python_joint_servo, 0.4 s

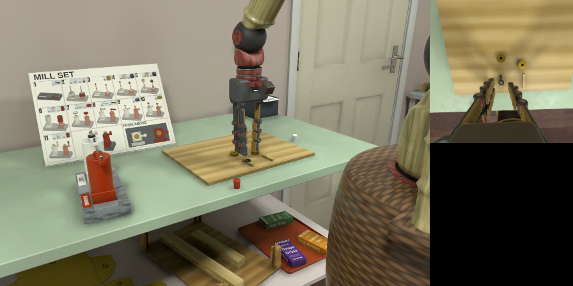R joints -1 -2 57 88 0 36 6, 510 11 926, 0 0 -100, -9 -100 0, 33. Torso joints 269. Camera -176 615 1253, 77 -55 -33, -59 -81 -2
arm.servo_j([-0.021, -0.032, 1.001, 1.544, -0.001, 0.629, 0.110])
arm.gripper.move(0.033)
torso.move(0.269)

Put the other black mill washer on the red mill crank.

arm.servo_j([-0.021, 0.002, 1.017, 1.528, -0.001, 0.596, 0.110])
